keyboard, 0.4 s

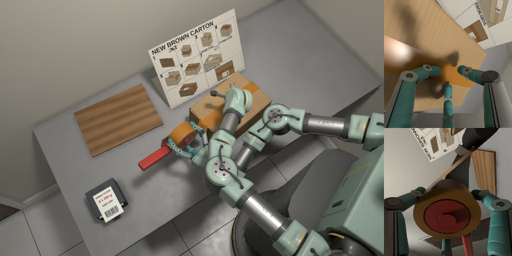R -34 1048 427, -66 0 75, -63 54 -56, 99, tips 0 -56 147, 44 32 147, -56 28 146. L 176 1096 605, 9 87 49, -22 -46 86, 41, tips 0 30 146, 23 -12 145, -26 -15 147. Base. Camera 1252, 0 92 40, 100 0 0

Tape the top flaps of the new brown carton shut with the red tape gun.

R> d20 f13 w18 x15 index 0 -1 0 middle 0 1 0 L> z7 index 3 -2 0
